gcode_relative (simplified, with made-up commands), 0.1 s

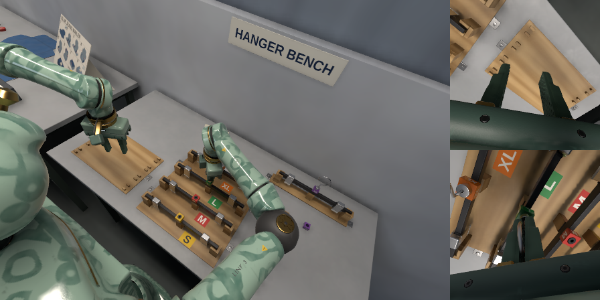R 525 -71 115, 0 0 -100, -75 -66 0, 3. L 373 201 210, 0 0 -100, -50 87 0, 40. Base. Camera 168 -259 751, 60 26 -76, 53 -83 14

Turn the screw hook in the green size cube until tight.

T1 G91 G1 X-0.2 Y-0.2 Z-0.6 A-0.1 B0.0 C-12.6 S0.0
